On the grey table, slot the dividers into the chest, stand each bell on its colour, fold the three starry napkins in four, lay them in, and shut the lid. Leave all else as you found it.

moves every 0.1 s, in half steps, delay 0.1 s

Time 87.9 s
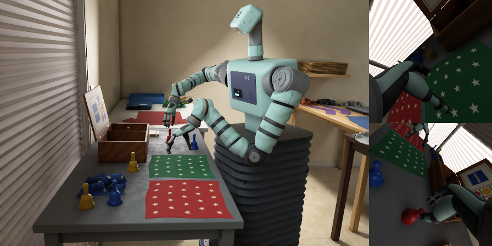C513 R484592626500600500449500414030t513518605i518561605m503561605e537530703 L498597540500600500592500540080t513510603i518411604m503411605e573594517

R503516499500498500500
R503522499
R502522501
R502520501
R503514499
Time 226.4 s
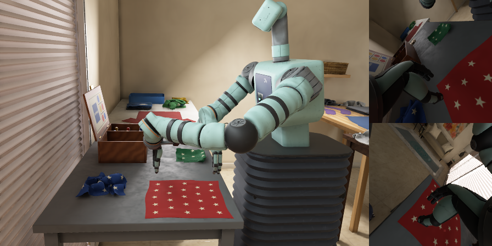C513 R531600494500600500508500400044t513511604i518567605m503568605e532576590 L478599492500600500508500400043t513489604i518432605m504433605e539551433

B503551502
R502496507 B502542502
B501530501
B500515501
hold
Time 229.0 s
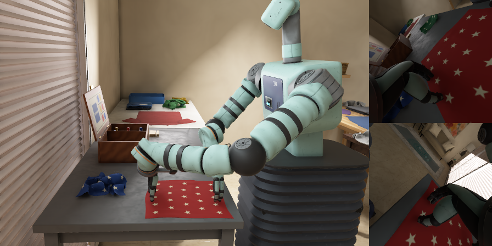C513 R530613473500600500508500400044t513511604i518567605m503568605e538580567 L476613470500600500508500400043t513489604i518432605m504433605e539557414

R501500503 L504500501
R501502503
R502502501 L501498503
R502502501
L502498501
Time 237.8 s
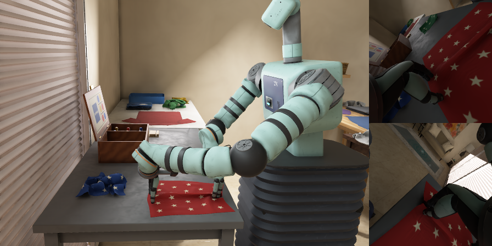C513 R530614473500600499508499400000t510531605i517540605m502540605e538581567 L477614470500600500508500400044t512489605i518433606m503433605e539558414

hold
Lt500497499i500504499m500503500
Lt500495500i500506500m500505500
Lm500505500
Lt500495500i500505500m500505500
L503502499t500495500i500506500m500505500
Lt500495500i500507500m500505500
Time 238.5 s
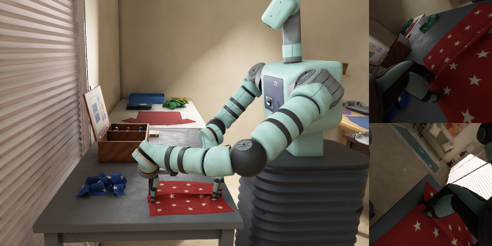C513 R530614473500600499508499400000t510531605i517540605m502540605e538581567 L477614470500600500508500400034t512485605i518438606m503438605e539558414

Lt500495500i500506500m500505500
L502502501t500494500i500507500m500505500
Lt500494500i500507500m500505500
Lt500494500i500507500m500505500
Lt500494499i500508499m500505500
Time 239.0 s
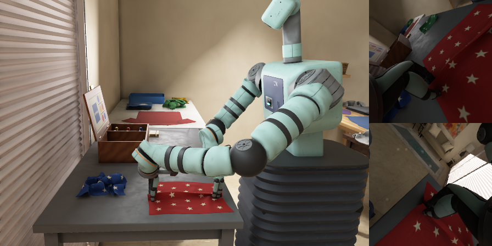C513 R530614473500600499508499400000t510531605i517540605m502540605e538581567 L477614470500600500508500400020t512479605i518446606m504445605e539558414

Lt500493499i500508499m500505500
Li500507500m500505500
Lt500496500i500505500m500505500
Lt500496500i500506499m500505500
Lt500496500i500506498m500505500
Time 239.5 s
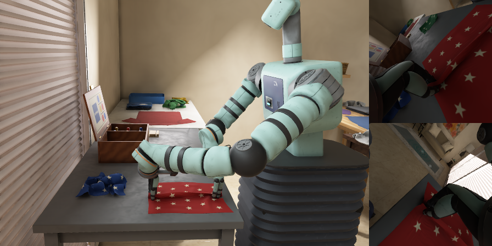C513 R530614473500600499508499400000t510531605i517540605m502540605e538581567 L477614470500600500508500400004t512472604i518456606m504453605e539558414

Lt500495500m500505500
Lt500494500m500505500
Lt501496499i499501500m500501500
Lt501488496i499507497m500503498
Lt502481493i498512495m500506497
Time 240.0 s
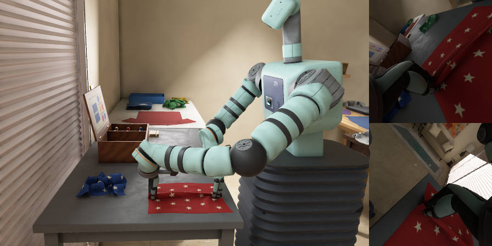C513 R530614473500600499508499400000t510531605i517540605m502540605e538581567 L477614470500600500508500400000t512470605i518459605m503458606e539558414

Lt503477491i498514493m501507496
hold
hold
Lm500506497
hold
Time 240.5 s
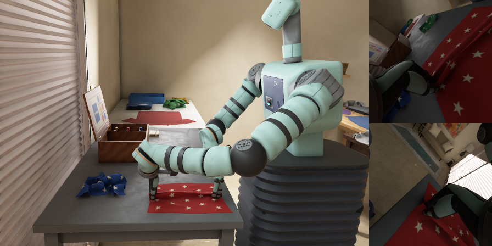C513 R530614473500600499508499400000t510531605i517540605m502540605e538581567 L477614470500600500508500400000t512469605i518460605m505460605e539558414

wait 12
R499492502 L502492501
R499482502 L502482501
R501468503 L502466501
R503456503 L504454501
R503450503502500501500 L503450503
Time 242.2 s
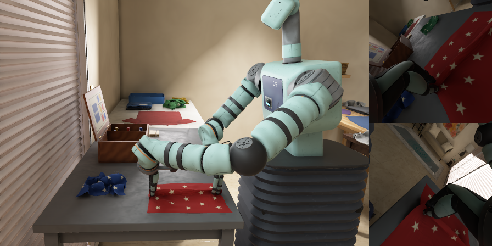C513 R530608473500600499508499400000t510531605i517540605m502540605e535579567 L477608470500600500508500400000t512469605i518460605m505460605e539555412

R503450505 L501450503
R500450506 L501450503
R500450506 L502450507
R501450509 L501450509
R500450513e482482503 L501450511
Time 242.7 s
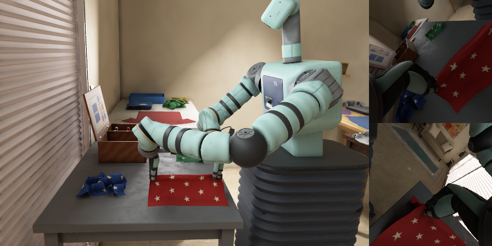C513 R530595474500600500508500400000t510531605i517540605m502540605e529572567 L477595471500600500508500400000t512469605i518460605m505460605e537549409

R502452515 L500450513
R502452515 L500450513
R500456515 L501456511
R500464513 L503462511
R501472509 L501472509
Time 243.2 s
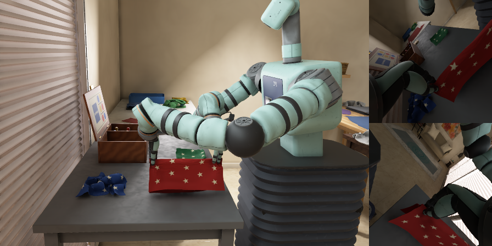C513 R529583478500600500508500400000t510531605i517540605m502540605e524566568 L477583474500600500508500400000t512469605i518460605m505460605e535543409

R502482507 L500480506
R501490504
hold
hold
hold
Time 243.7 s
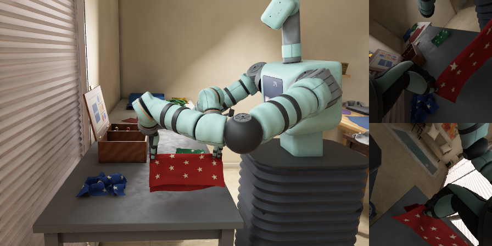C513 R529581479500600500508500400000t510531605i517540605m502540605e523565569 L476581474500600500508500400000t512469605i518460605m505460605e534542409

hold
hold
hold
R501500509496500501500 L503500509496500501500
R503506518489500501500 L503504518492500500500
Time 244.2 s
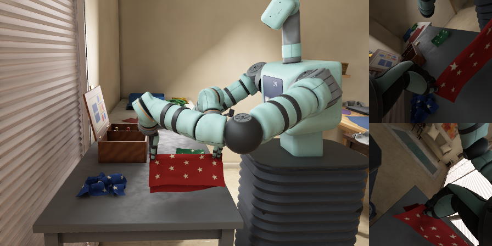C513 R529581479500600499508499400000t510531605i517540605m502540605e523565570 L477581475500600499508499400000t512469605i518460605m505460605e534542409

R502508526484500499500 L500506527485500500500
R500508534482500498500 L500506534481500500500
R499508537484500499500e541538550 L501506538484500499500
R498508539484500499500 L500506540484500499500
R499508537485500500500 L499506537485500500500
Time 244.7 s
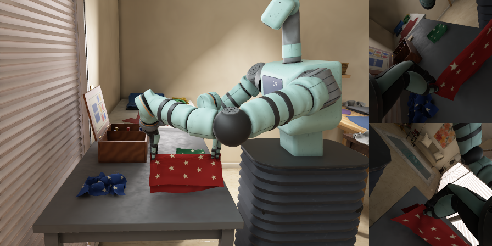C513 R529584486501599485508485401000t510531605i517540605m502540605e531573580 L476584482501599486508486401000t512469605i518460605m505460605e529540416

R499508537488500498500 L499506537487500500500
R499510537490500499500 L501508538490500499500
R499510535492500500500 L499510535490500499500
R500512534492500500500 L499510535492500500500
R500514534492500500500 L500512534494500500500
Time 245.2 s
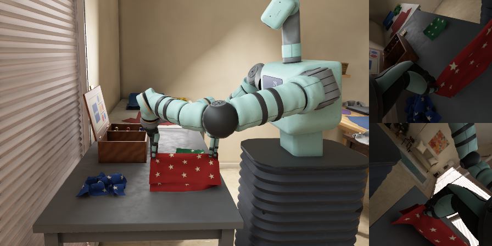C513 R528587497502596473507473404000t510531605i517540605m502540605e543579595 L475587493502596474507473404000t512469605i518460605m505460605e523538429

R500518534494500498500e536512532 L498514533494500500500
R499518531496500499500 L499516531494500500500
R499520529496500501500 L501520530496500501500
R499522529496500501500 L501520530497500501500
R501524525496500499500 L501522525496500501500
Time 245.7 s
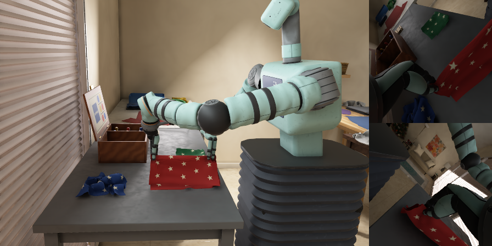C513 R528593506502595468507468406000t510531605i517540605m502540605e553581604 L475593502503595469507469405000t512469605i518460605m505460605e521540439

R499526523496500499500 L499526523496500501500
R500528521 L500528521496500501500
R500528519497500501500 L500528519
R501528517496500501500 L501526517497500501500
R501530517 L503528518496500501500
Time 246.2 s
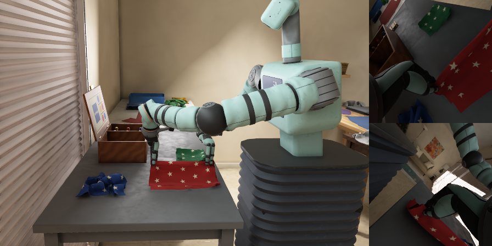C513 R527602512502593464507464407000t510531605i517540605m502540605e561583609 L474601508503594465507465407000t512469605i518460605m505460605e521543448

R500530519498500499500e528508504 L502528520
R500528519 L500528519497500501500
R501524517498500499500 L501524517
R500520515 L502520515
R501514511 L501512511
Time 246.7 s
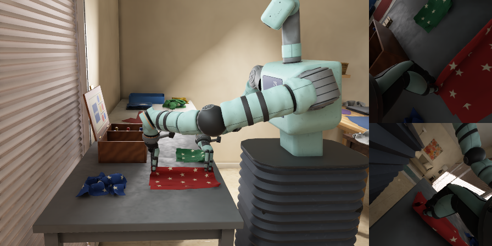C513 R527610517503593462507462408000t510531605i517540605m502540605e567584610 L474609513503593463507463408000t512469605i518460605m505460605e522546457

R502506507 L500506506
R501502503
L503498499
hold
hold
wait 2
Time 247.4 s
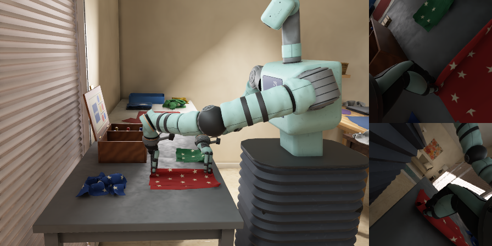C513 R527611518503593462507462408000t510531605i517540605m502540605e568584611 L474611514502593463507463407000t512469605i518460605m505460605e523547459

hold
R501498496 L503496497
hold
L503496497
hold
R503496499
Rt504522491
R503498497504500501500t503513495i500496498m501501499 L503496497504500499500t502487495i499505498m499499499
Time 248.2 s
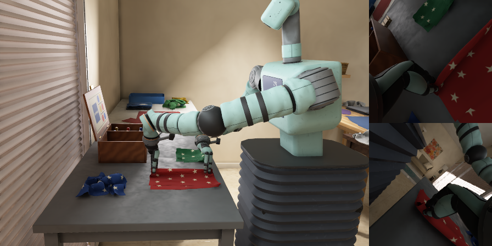C513 R527611518503593462507462408000t510531605i517540605m502540605e568584611 L474611514502593463507463407000t512469605i518460605m505460605e523547458

R501498496508500500500t502496499i501513501m501514501 L502496494508500500500t501504499i500488501m499487500
R502496494512500502500t502484500i501521501m500520501 L502498492512500502500t501516499i500479501m499477500
R502496492516500503500t502480500i500522500m501519500 L504498493515500500500t501520500i500476500
R502496492518500502500t501485500i500516499m501515499 L503498490516500501500t500515500i500484499m499485500
R502496492518500502500m501508500 L503496490518500502500m500493500
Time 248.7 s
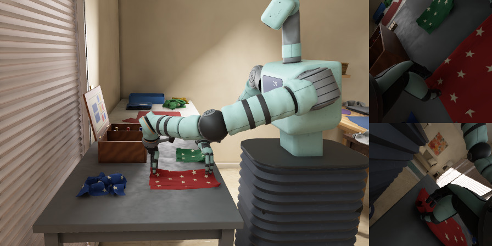C513 R527611517502596473508473404031t512517605i518561606m503559605e564583610 L474611513502596472507472404032t513483604i518438606m504439605e523549453

R502496492518500502500t500498500i500503500 L503498490518500502500t500502500i500498500
R502496492518500502500 L502498492518500502500
R502496492516500501500 L502498492516500501500
R502496492515500500500 L502498492515500500500
R504498495510500501500 L502496494510500501500
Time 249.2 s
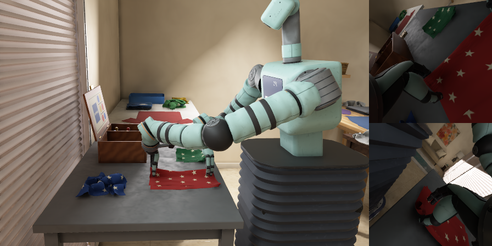C513 R527611516501599489507489401040t513513604i518566605m503565606e556581607 L474611512501599489507489401040t513487604i518434606m504434605e525553445

R503498497506500502500 L503496497506500500500
hold
L503498499502500501500
R502496501
hold
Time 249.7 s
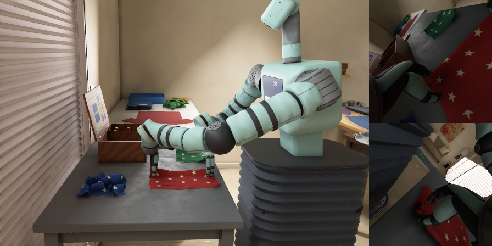C513 R527611516500600493508493401040t513513604i518566605m503565606e554580606 L474611511501600493507493400040t513487604i518434606m504434605e527555443

hold
L503498497502500501500
L504500495504500501500
L505502491508500500500
L505504489508500500500
L506504487506500502500
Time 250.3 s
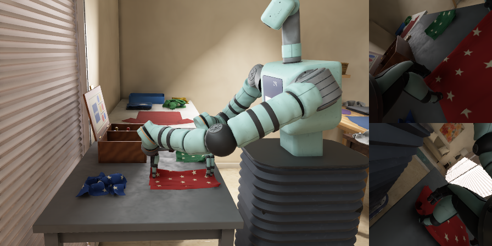C513 R527611516500600493508493401040t513513604i518566605m503565606e554580606 L474612510501600497507497400040t513487604i518434606m504434605e528556441

L506504487504500501500
L504502489
L503502490e499496496
L504502493
L504500495
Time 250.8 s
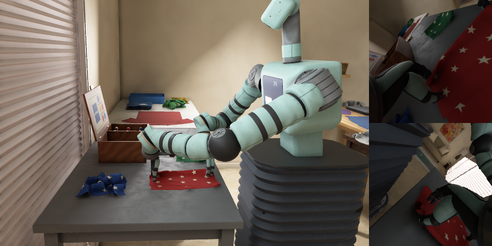C513 R527611516500600493508493401040t513513604i518566605m503565606e554580606 L475614507500600500508500400040t513487604i518434606m504434605e529558438

hold
L503496499
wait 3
L503498499
L503500499
L503502499
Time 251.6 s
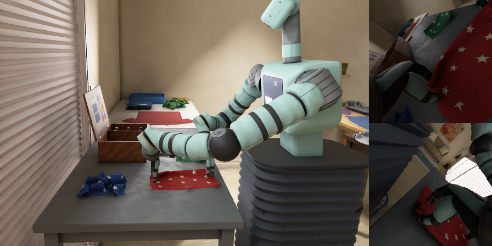C513 R527611516500600493508493401040t513513604i518566605m503565606e554580606 L475614507500600500508500400040t513487604i518434606m504434605e529558438

hold
L503502499
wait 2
Lt500506500i500494499m500495500
L502500494t500513500i499487499m500489500
L502500492t500520499i499481499m500485500
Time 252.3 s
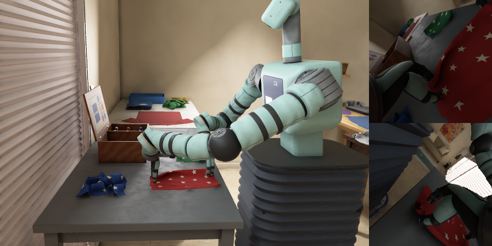C513 R527611516500600493508493401040t513513604i518566605m503565606e554580606 L475614507500600500508500400044t513489604i518432605m504432605e529558438

L502500492t500520498i500488500
L503500490t500515498i500496500m500493500
L505500491t500504499m500495500
L504500493t500495501
L502500492t500493501
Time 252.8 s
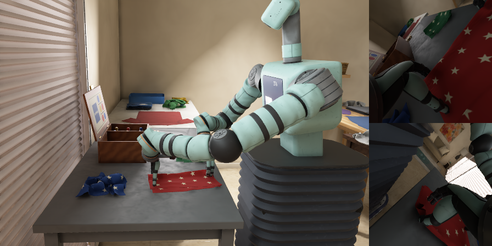C513 R527611515500600493508493401040t513513604i518566605m503565606e554580606 L475615505500600500508500400080t512511603i517418605m503418605e530558436

L502500492t500494501
L502500492t500496501
L502502492t500497501m500502501
L502502492t500497501
L502502492m499503501
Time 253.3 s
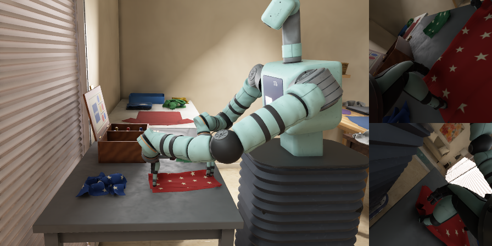C513 R527611516500600493508493401040t513513604i518566605m503565606e554580606 L475615503500600500508500400074t513503604i517418605m504415605e530558435

Lm499504501
Lm500505501
L503502497
Lt500501500m500505501
Lm500505500
Lt501501500m500506500
L501500496t501496500i500507501
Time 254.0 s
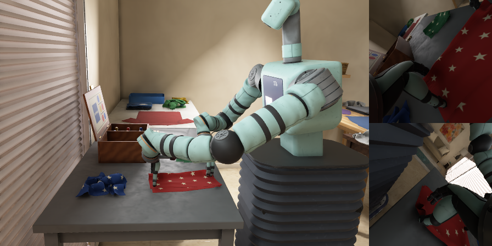C513 R527611516500600493508493401040t513513604i518566605m503565606e554580606 L475615503500600500508500400071t512502605i517418605m503418605e530558434

L501496496t500491500i500513501m500508500
L503490497t500490500i500513500m500512500
L503484497t500491500i500510500m500512500
L503484499t500492500i500503500m500505500
L503484499t500498500i500503500m500504500
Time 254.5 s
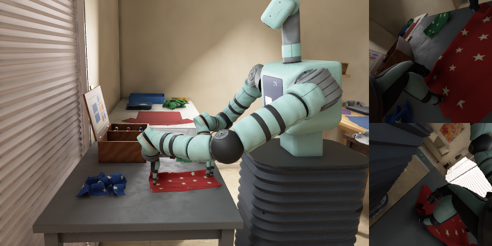C513 R527611515500600493508493401040t513513604i518566605m503565606e554580606 L475612502500600500508500400045t513490605i517433606m503432605e530558433

L504486495t500498500
L505490491m500501500
L505498489t501491499i500507499m500504499
L504502489t500500499i500501500m500501500
L502504492t500500499i500499500
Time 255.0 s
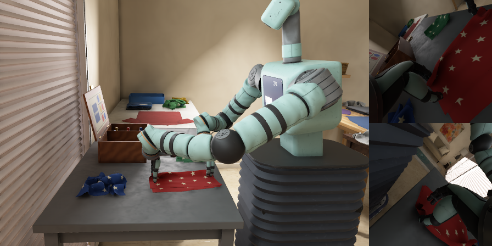C513 R527611516500600493508493401040t513513604i518566605m503565606e554580606 L476611500500600500508500400036t513485605i517438605m503435605e530557431

L503508499
L502510501
L502508501
L503506499
L503504499t500500501
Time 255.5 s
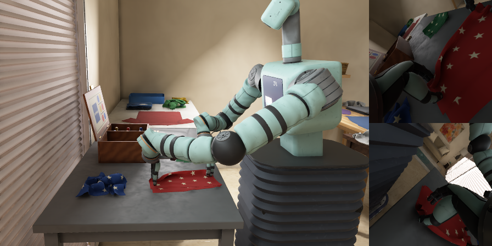C513 R527611516500600493508493401040t513513604i518566605m503565606e554580606 L476614500500600500508500400039t513487604i517435605m503435605e531559432

hold
hold
Li501499500
hold
Lm500499500
hold
hold
Lt500500499
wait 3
Lt500506500i500493500m500494500
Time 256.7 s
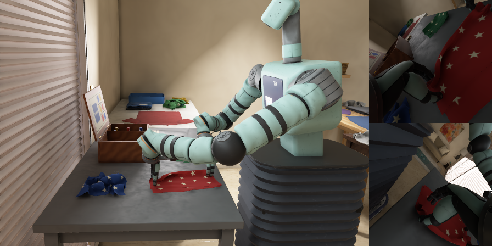C513 R527611516500600493508493401040t513513604i518566605m503565606e554580606 L476614500500600500508500400040t513487604i518435605m503434605e531559432

L504498495t500514501i500486500m500487500
L504500493t500521500i500479499m500484500
L502500492t500519499i499481498m500490500
L502500492t500513497i500494499m500494499
L502500492i500503501
